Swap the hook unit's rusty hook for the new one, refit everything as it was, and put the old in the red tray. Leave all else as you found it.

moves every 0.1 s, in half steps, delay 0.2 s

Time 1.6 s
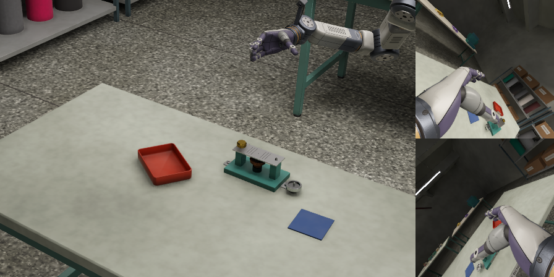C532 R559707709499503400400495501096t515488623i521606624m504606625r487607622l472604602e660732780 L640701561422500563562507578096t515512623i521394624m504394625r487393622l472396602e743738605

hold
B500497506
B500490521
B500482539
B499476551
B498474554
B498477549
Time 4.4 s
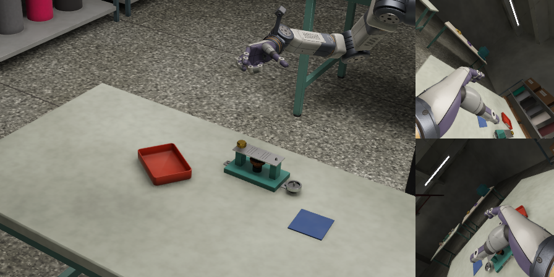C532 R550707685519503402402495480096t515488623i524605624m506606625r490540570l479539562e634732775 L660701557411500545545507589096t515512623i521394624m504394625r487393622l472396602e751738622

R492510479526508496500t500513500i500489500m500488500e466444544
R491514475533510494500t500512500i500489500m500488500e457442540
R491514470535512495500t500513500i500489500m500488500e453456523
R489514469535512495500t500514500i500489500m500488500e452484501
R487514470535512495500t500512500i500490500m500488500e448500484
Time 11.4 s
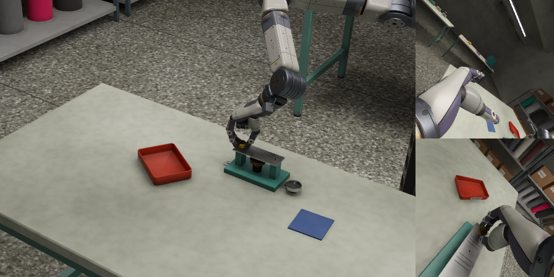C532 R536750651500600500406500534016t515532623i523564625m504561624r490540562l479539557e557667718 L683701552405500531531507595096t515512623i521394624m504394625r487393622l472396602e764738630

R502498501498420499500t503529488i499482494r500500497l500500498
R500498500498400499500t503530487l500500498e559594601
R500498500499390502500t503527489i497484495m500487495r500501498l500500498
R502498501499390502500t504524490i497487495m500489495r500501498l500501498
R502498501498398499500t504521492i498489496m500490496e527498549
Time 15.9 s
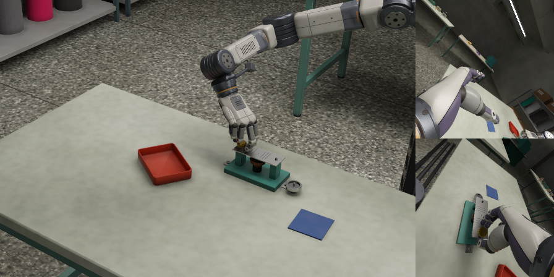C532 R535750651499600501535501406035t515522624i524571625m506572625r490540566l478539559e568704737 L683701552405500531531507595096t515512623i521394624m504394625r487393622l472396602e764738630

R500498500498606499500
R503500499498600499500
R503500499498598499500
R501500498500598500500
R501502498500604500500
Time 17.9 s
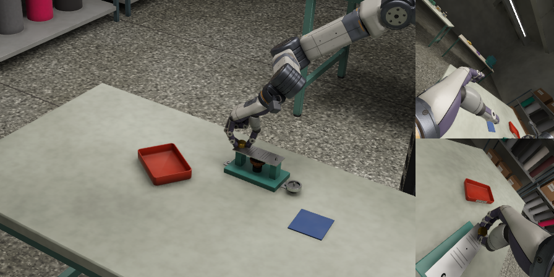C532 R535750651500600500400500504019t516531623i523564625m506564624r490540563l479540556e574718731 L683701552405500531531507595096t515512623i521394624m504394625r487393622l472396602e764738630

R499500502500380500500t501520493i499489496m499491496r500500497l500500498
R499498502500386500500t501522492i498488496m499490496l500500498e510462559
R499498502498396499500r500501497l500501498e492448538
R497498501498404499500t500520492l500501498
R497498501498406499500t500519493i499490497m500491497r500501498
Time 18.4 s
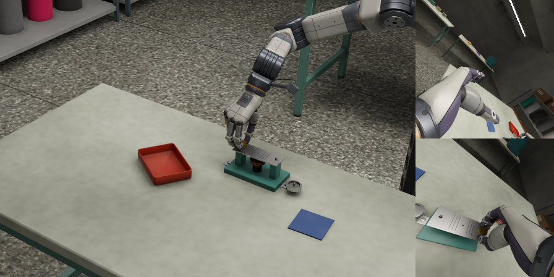C532 R536750651500600501443501418017t516532623i523563624m505564624r490540559l479540553e577708749 L683701552405500531531507595096t515512623i521394624m504394625r487393622l472396602e764738630

R497498501498406499500t500518494m500492497r500501498l500501498
R498498499498402499500t500517494i499491497
R498500499500396500500t500516494r499501499
R498500499500396500500t500514495i499492498m500493497r499501499
R498498499500410500500i499493498
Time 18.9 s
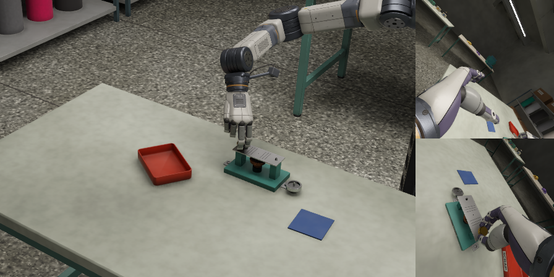C532 R535750652500600501525501403017t515532623i524563624m505564624r490542556l478542551e569700742 L683701552405500531531507595096t515512623i521394624m504394625r487393622l472396602e764738630

R501498498498424499500
R501498498500430500500m501494498r500501500e466448438
R500498500500438500500
R498498499500448500500t500517495e480472446
R500498500500454500500t500513497i499494499
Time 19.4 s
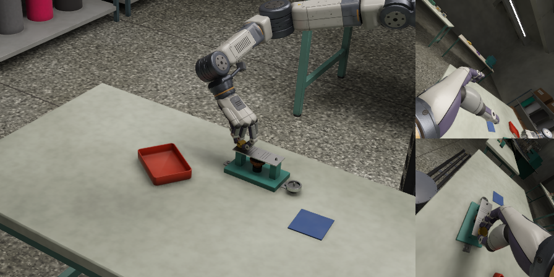C532 R535750651500600500580500441017t515531623i524562624m506564624r490543556l478542551e560689726 L683701552405500531531507595096t515512623i521394624m504394625r487393622l472396602e764738630

R500498500500454500500
R500500500500454500500t500511497m499494498
R501500498502452501500t500505498i500498499m500497499
R501498498502454501500t500499500i500501500m500501500
R501498498502482501500t500497500i500503500m501503500
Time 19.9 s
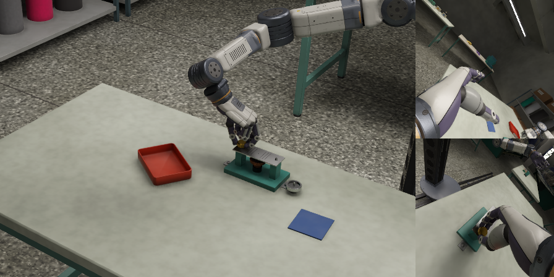C532 R535750651500600500598500478018t515531624i524563625m506564624r490543556l478542551e560695715 L683701552405500531531507595096t515512623i521394624m504394625r487393622l472396602e764738630

R500500500500518500500t500496500i500505500m500505500
R501500503500534500500t500494500i500507500m500506500r500498503l500499503e496476535
R501500503500528500500m500504501r500499503
R500500500500522500500m500502501r500498507l501498506
R501500498500520500500r500500504l500499503
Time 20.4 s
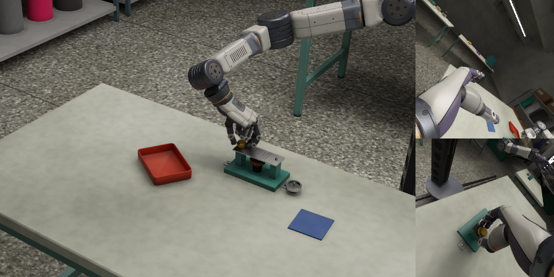C532 R535750652500600500596500472031t515524624i524570625m507570624r490542558l478541553e559693716 L683701553405500531531507595096t515512623i521394624m504394625r487393622l472396602e764738630

R500500500500520500500r500499503l501498504
R499500502499520502500r500500502l501499503
R499500502497520501500r500500502e496466520
R500500500500520500500r500500502
R500498500500520500500r500500502l500500501
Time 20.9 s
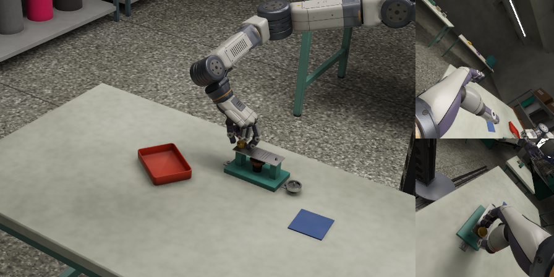C532 R535750652500600500589500454033t515523624i524571625m507571625r490541564l479539558e559687722 L683701552405500531531507595096t515512623i521394624m504394625r487393622l472396602e764738630

R500500500500520500500l500500501
R500500500498520499500r500499501e497468512
R501502498498522499500
R503502499500532500500
R500502500500544500500e523568549
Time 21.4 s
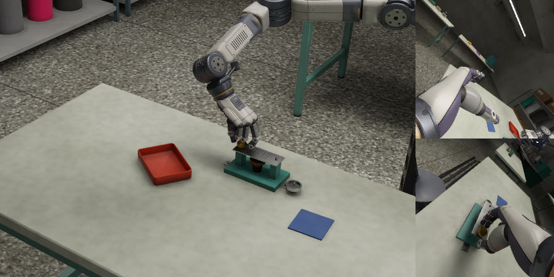C532 R535750651500600500580500440033t515523624i524571625m507571625r490540566l479539559e559679726 L683701552405500531531507595096t515512623i521394624m504394625r487393622l472396602e764738630

R498500504500550500500
R497498501500552500500
R500500500500564500500
R500500500500584500500
R501500503500598500500
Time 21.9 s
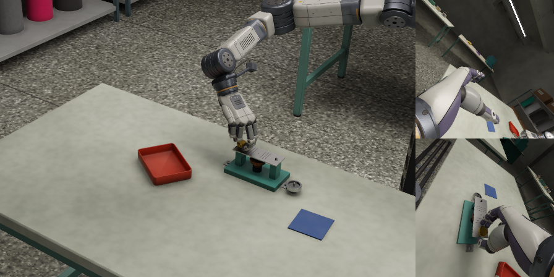C532 R535750651500600500545500411033t515523624i524571625m507571625r490540566l479539559e565693738 L683701552405500531531507595096t515512623i521394624m504394625r487393622l472396602e764738630

R502498501499598502500e545544552
R503498499499596502500e540548534
R502500496498596499500
R501500498500594500500
R500500500500596500500
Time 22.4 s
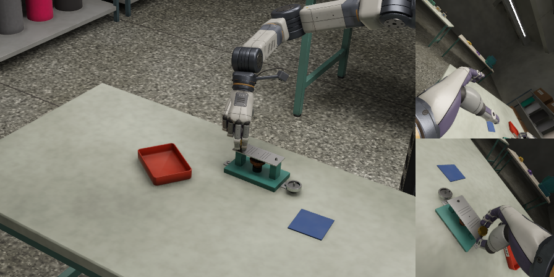C532 R535750652500600500463500407033t515523624i524571625m507571625r490540566l479539559e575703750 L683701552405500531531507595096t515512623i521394624m504394625r487393622l472396602e764738630

R498500499500604500500
R499500497500610500500
R499500497502614501500
R499500497502618501500t500503500i500496500m500495500
R498500499502618501500e463506397
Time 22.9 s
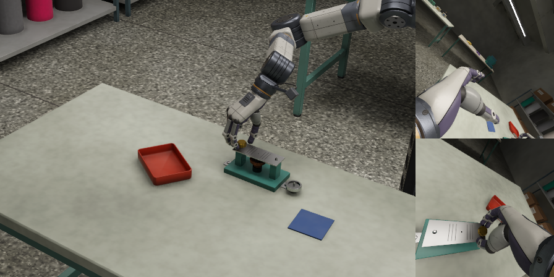C532 R536750651501600500404501473033t515523624i524571625m507571625r490540566l479539559e573709741 L683701552405500531531507595096t515512623i521394624m504394625r487393622l472396602e764738630

R497500501502606501500i500496500m500495500e464490406
R497500503502564501500t500503501i500496500m500496500
Ri500496500m500499499
R501500503t500503500
Rt500501499i499500500m499498499
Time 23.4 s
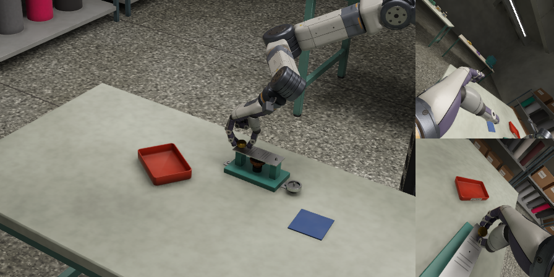C532 R535750651499600499409500541024t516527625i524565625m507566626r490540566l479539559e567709724 L683701552405500531531507595096t515512623i521394624m504394625r487393622l472396602e764738630

Rt500508498i499497499m499494499r500500499l500500499
R500500500501470498500t501515496i498493498m499491498r500500497l501500497e503490528
R503500499501428498500i499493498e522508561
R501500503500398500500t501516495i499492498m500491497r500500497e535512587
R501500503499388502500t501514495r500500497l501500497
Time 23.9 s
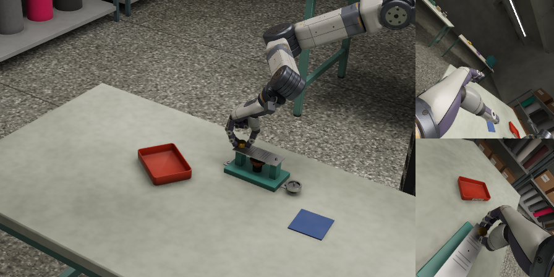C532 R535750651501600500402501520018t516531624i523564625m506564625r490540563l479539557e568709729 L683701552405500531531507595096t515512623i521394624m504394625r487393622l472396602e764738630

R499498502499384502500
R499498502500386500500r500500497
R499498502498390499500t500513496m500492497r500500497l500500498
R499500502498398499500t499512496i499493498m500493497
R500498500498404499500t499511497i499494498r500501498l500501498
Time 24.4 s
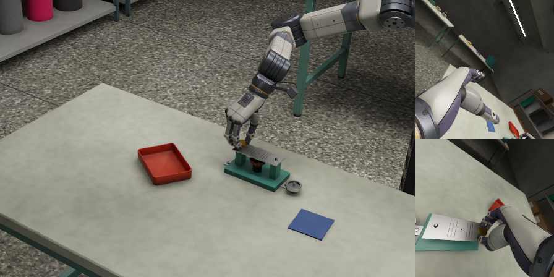C532 R535750651500600501430501429017t516531623i524564625m506563625r490540560l479539554e576707748 L683701552405500531531507595096t515512623i521394624m504394625r487393622l472396602e764738630

R500498500498404499500t499510497m500494497r500501498
R500498500498406499500
R499498502498402499500t500510497i499495499m500494498r499501499l500501499
R500500500501396498500t500511497m500493498
R500500500501398498500t501512496i499494498r499501499
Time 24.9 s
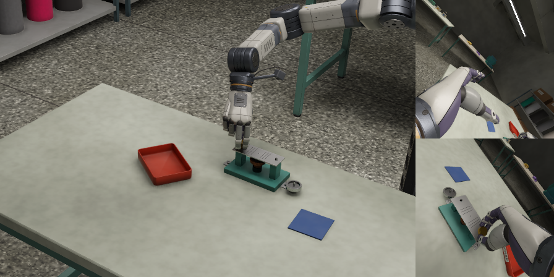C532 R535750651500600500506500400018t515531624i524564625m506564624r490541557l479540552e571700746 L683701552405500531531507595096t515512623i521394624m504394625r487393622l472396602e764738630

R500498500500414500500r500502499l500501499e458454436
R500498500500432500500t501511497
R500498500500440500500i499495499
R500498500500444500500t501512496
R500498500500452500500
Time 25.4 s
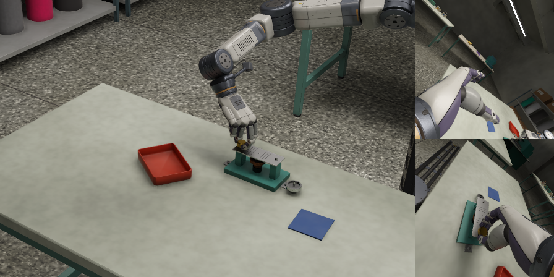C532 R535750651500600500571500429018t515530624i524563625m505563625r490543556l478541551e562690730 L683701552405500531531507595096t515512623i521394624m504394625r487393622l472396602e764738630

R499498502500460500500e492492464
R499498502500462500500t500511497m501495498
R500498500500464500500
R500498500502464501500t500510497i499495498
R500498500501464503500
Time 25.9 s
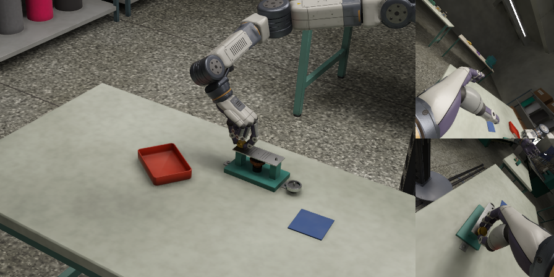C532 R535750651500600500592499460018t516530624i524564625m506563625r490543556l478541551e559690720 L683701552405500531531507595096t515512623i521394624m504394625r487393622l472396602e764738630

R502498501499476502500t500509497
R502498501500492500500t500510497e504518491
Rt500512496m499493497e507526494
R500498500500490500500t500507498i500497499m500496498
R500498500502472501500t501500500i500501500m501500500
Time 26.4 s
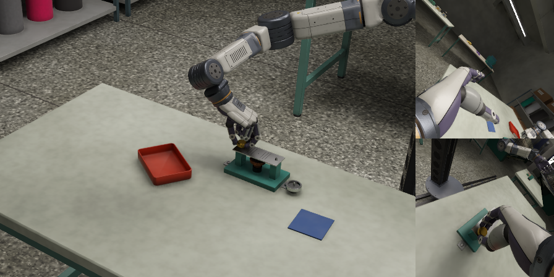C532 R535750651500600500597500476018t515530624i524563625m506563625r490543556l478541551e560696715 L683701552405500531531507595096t515512623i521394624m504394625r487393622l472396602e764738630

R500498500502478501500t500498500i500503500m501503500
R500498500500510500500t500496500i500504500m500504500
R501500503500542500500t499494500i500506500m500507500r500499502l500499501
R500500504500560500500t499494500i500506500r500497503l500498505
R502500501500568500500t500496501i500503501r500498506l500499504e510494569
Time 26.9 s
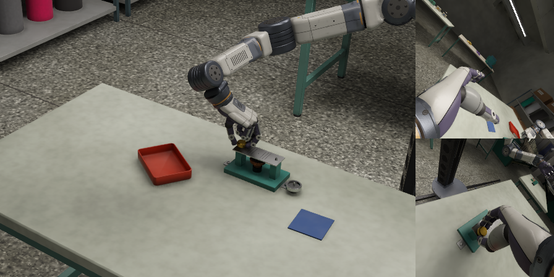C532 R535750651500600500595500470029t515525624i524569625m507569625r490542557l478541551e561697715 L683701552405500531531507595096t515512623i521394624m504394625r487393622l472396602e764738630

R501500498500574500500r500499504l500499503e519516569
R501500498500580500500r500500503l501499505
R499500502499586502500r500500502l501499504
R501500503499596502500r500500502l501500504
R500498504500608500500r500500502
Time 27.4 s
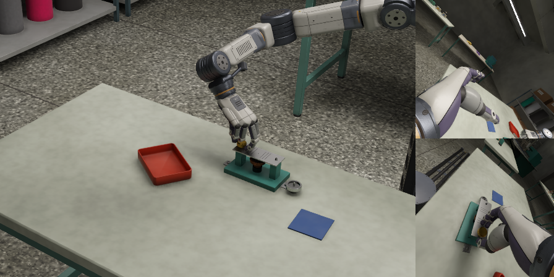C532 R535750651500600501561501421034t515522625i524571626m507571625r490540562l479539558e565700733 L683701552405500531531507595096t515512623i521394624m504394625r487393622l472396602e764738630

R499498502498612499500r500500502
R500498500497606501500r500500502e537514555
R501500498497600501500r500500502
R503500499500598500500
R501502498500600500500
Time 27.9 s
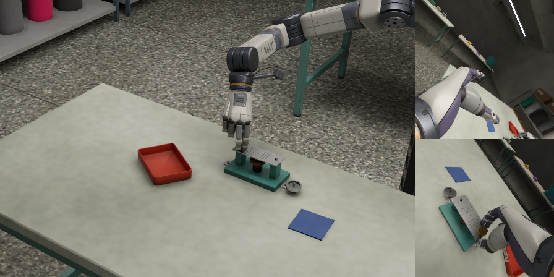C532 R535749652499600500473500404034t515522625i524571626m507571625r490540565l479539560e576707748 L683701552405500531531507595096t515512623i521394624m504394625r487393622l472396602e764738630

R499500497500604500500
R499500497500608500500
R499500497500614500500
R499500497500616500500t500503500i500497500m500498501
R498500499502618501500t500506500i500494500m500496501
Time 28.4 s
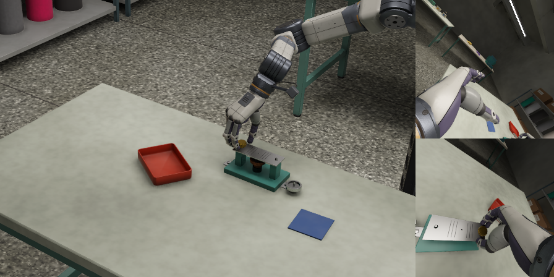C532 R536750651500600499404500473034t515522625i524571626m507571625r490540566l479539560e576714742 L683701552405500531531507595096t515512623i521394624m504394625r487393622l472396602e764738630

R497500501502618501500i500494500m500495500
R500498500502586501500t500505500i500495500m500494500
R503500499503542499500t500505499i499497499m499496499
R501500503t501514496i499492498m499493498r500500497l500500498
Rt501514496m499493497
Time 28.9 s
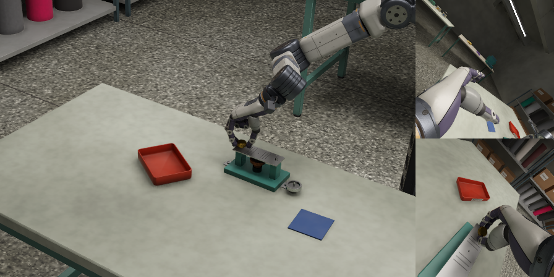C532 R535749651499600499409499541021t515529625i524565626m507566626r490540566l479539560e573720721 L683701552405500531531507595096t515512623i521394624m504394625r487393622l472396602e764738630

Rt501515495i499491497m500493497r500500497l501500497
R500500500500486500500t500513496r500500497
R499500502501444498500t500512497i499492498m500495498r500500497l501501497
R499500502501404498500r500500497e500458596
R501500503500386500500r500500497l500500498
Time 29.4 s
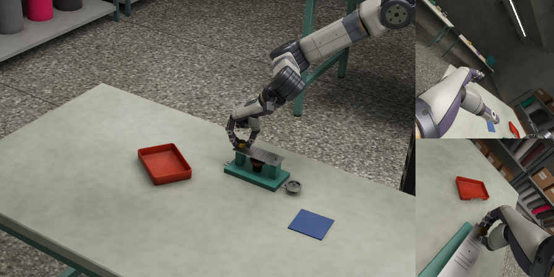C532 R535750651500600500404500527018t515531624i524564625m506564625r490540562l479540556e573719725 L683701552405500531531507595096t515512623i521394624m504394625r487393622l472396602e764738630

R501500503500382500500t501511497i498494498m500496499r500500497l500500498
R499500502500384500500t501509497m500497499l500500498
R499500502499388502500t500507498i499495498r500501498l500501498
R499500502497394501500t500506498i499495499m500498499e500452546
R499500502498400499500t501508498i499494499m500497499l500501499
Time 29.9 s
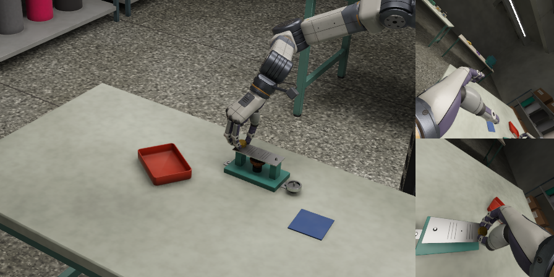C532 R535750651500600501425501433019t515531624i524564625m506564625r490540558l479540553e577710747 L683701552405500531531507595096t515512623i521394624m504394625r487393622l472396602e764738630

R497500501498406499500t501510497i499493498m500495498r499501499l500501499
R497500501498406499500i499492498
R497500501498406499500m500495499r499501499
R500500500500398500500m500496499r500502499
R500500500500394500500
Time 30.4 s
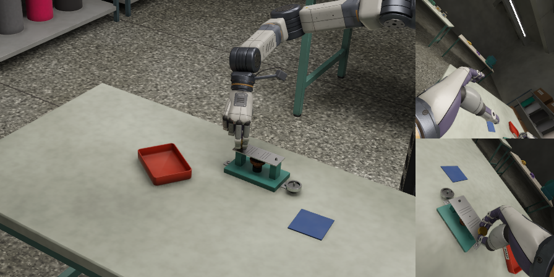C532 R535750651500600500510500400018t515531624i524564625m506564625r490542556l478542551e572701747 L683701552405500531531507595096t515512623i521394624m504394625r487393622l472396602e764738630

R500500500500408500500
R500500500500424500500
R501500498500434500500t501509498i499494498m500497499
R501500498500440500500e472448444
R500500500500450500500t501508498i499496499m500498500
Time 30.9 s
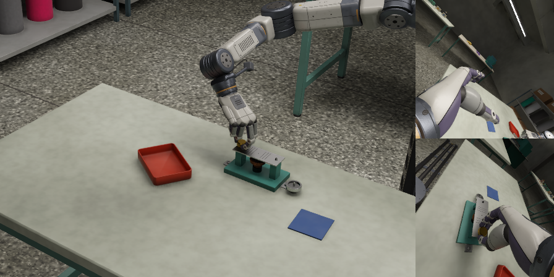C532 R535750651500600500570500428018t515530624i524563625m506563625r490543556l478542551e562691731 L683701552405500531531507595096t515512623i521394624m504394625r487393622l472396602e764738630

R499498502500456500500t501508498m500499500e486480457
R499500502500460500500
R500500500500460500500t500507498
R500500500500460500500t500506499r500500501
R500500500502466501500m500499499r500499501l500500501
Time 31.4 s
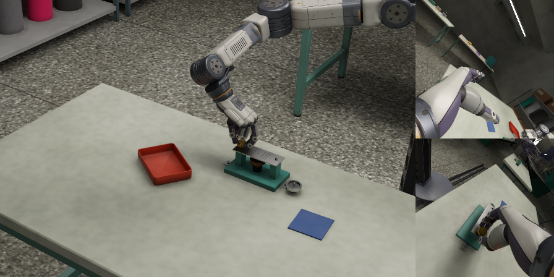C532 R535749651500600499592500461019t515530624i523564626m506564625r490543556l478542551e559690720 L683701552405500531531507595096t515512623i521394624m504394625r487393622l472396602e764738630

R501500498502482501500e505526478
Rr500499501l500499501e507524490
R500500500500498500500t500504499i500497499m500499500
R500500500500484500500t500502500i500499500
R500500500500470500500t500499500i500501500m500501500r500501499l500501499
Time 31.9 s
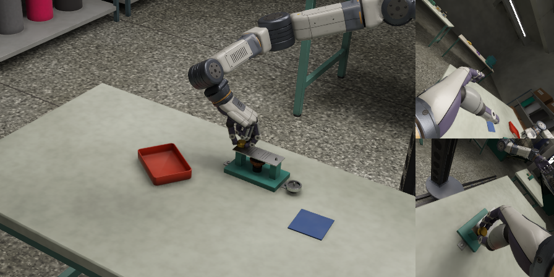C532 R535749651500600500597500476019t515530624i524564626m506564625r490542557l478541552e560696715 L683701552405500531531507595096t515512623i521394624m504394625r487393622l472396602e764738630

R500500500500488500500t500497500i500503500m500503500
R500500500502522501500t500495500i500505500m500506500e502500520
R501500503500552500500t500493500i500507500m500506500r500499502l501498502
R501500503500566500500t500495500i500505500r500497504l500499503e505490565
R500498500500572500500r500498506l501498506e514506569
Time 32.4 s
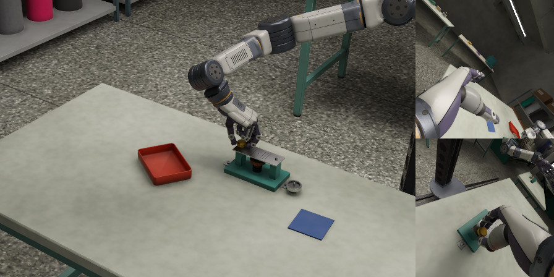C532 R535750651500600500596500471029t515525625i524569626m506569625r490543557l478541552e561696717 L683701552405500531531507595096t515512623i521394624m504394625r487393622l472396602e764738630

R501500498500578500500r500499504
R500500500500584500500l500500503
R501500503500590500500r500500502l500500502
R501500503497602501500r500500502
R499498502497612501500
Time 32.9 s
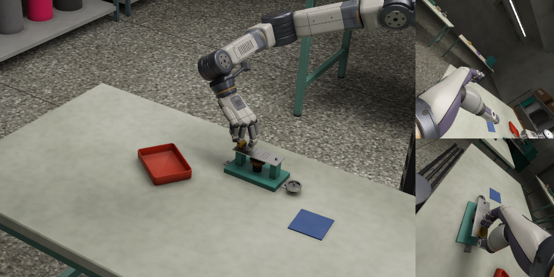C532 R535750651500600501546501411034t515522624i524572626m506571625r490540563l478540558e567701735 L683701552405500531531507595096t515512623i521394624m504394625r487393622l472396602e764738630

R499498502500610500500r500500502l501500501
R500498500500602500500e531510544
R501500498500598500500
R501500498498598499500l500499500
R503502499500602500500
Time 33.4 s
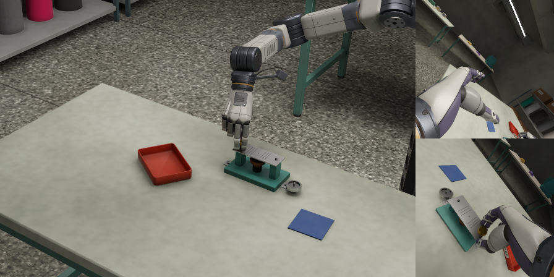C532 R535749652500600501465501406034t515522624i524572626m506571625r490540565l479540559e577708748 L683701552405500531531507595096t515512623i521394624m504394625r487393622l472396602e764738630

R501500498500610500500
R499500497499616502500
R499500497499618502500
R499500497502618501500t500505500i500494500m500495500
R496500498503620499500
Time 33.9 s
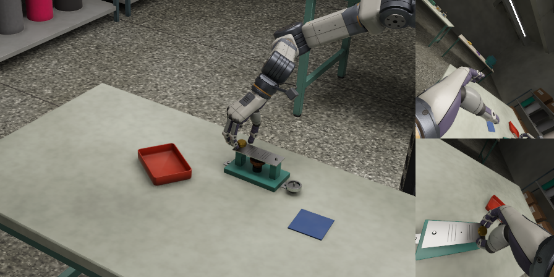C532 R536750651500600499403500474034t515522624i524572626m506571625r490540566l479539559e576716739 L683701552405500531531507595096t515512623i521394624m504394625r487393622l472396602e764738630

R498498499503604499500t500505500i500494500m500495500
R500498500503560499500t500505500i500496500m500496500
Rt500506499i500496499m500497499
Rt501516495i499491497m500492497r500500498l500501498
Rt502520493i498489497m500490496r500500497l501500497
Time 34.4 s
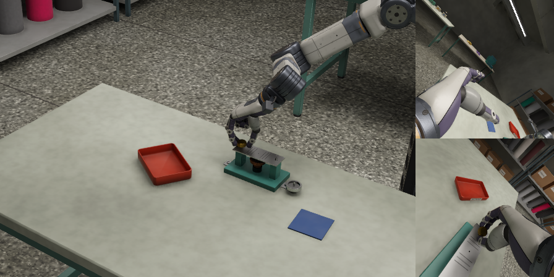C532 R535749651500600499409500541021t515529624i524565626m506565625r490540566l479539559e574721720 L683701552405500531531507595096t515512623i521394624m504394625r487393622l472396602e764738630

R500500500502496501500t501513496i499493498m500494498l501501497
R499500502502462501500t501514496i499492498m500493498r500500497l501501497
R499500502500420500500t500513496r500500497
R501500503498390499500t500512496i499494498l500500498
R501500503498382499500t500511497i499495499m499495498r500500497l500500498
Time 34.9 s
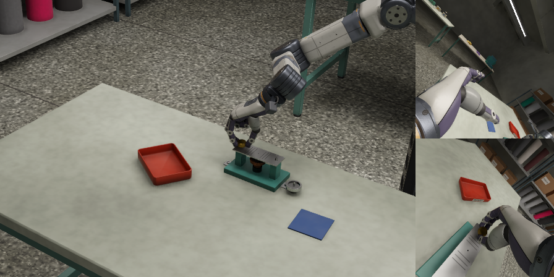C532 R535749651500600500400500506018t516531624i524563625m507564625r490540561l479540555e574718728 L683701552405500531531507595096t515512623i521394624m504394625r487393622l472396602e764738630

R501500503500382500500t500509498l500500498
R499500502500382500500t500508498i499496499m500496499r500501497l500501498
R499500502500388500500t500507498l500501498e501450553
R499500502498398499500m500497499
R499500502498404499500t500506499i499496499r499501499l500501499
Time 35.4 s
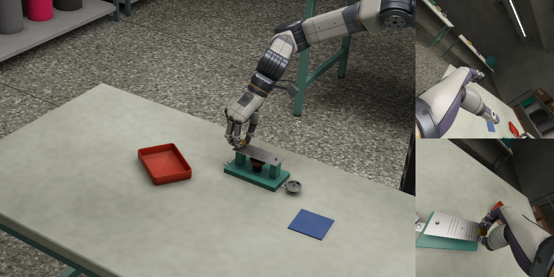C532 R535749651500600501435501424018t516530624i524563625m506564625r491541558l479541552e577709748 L683701552405500531531507595096t515512623i521394624m504394625r487393622l472396602e764738630

R499500502498406499500t500505499
R499500502498406499500r499502499
R497500501498400499500
R498502499501392498500
R498500499500400500500
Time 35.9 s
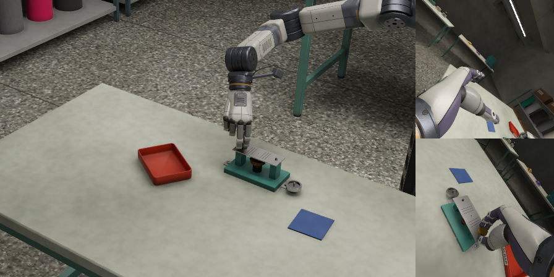C532 R535749651500600500513500401019t516530624i524564625m506564625r490543556l478542551e571701744 L683701552405500531531507595096t515512623i521394624m504394625r487393622l472396602e764738630

R500500500500418500500i500497499e460454440
R500500500500430500500t499506498
R500500500500436500500
R498500499500444500500
R497500501500450500500t500510498i499496499m500496499e485484453
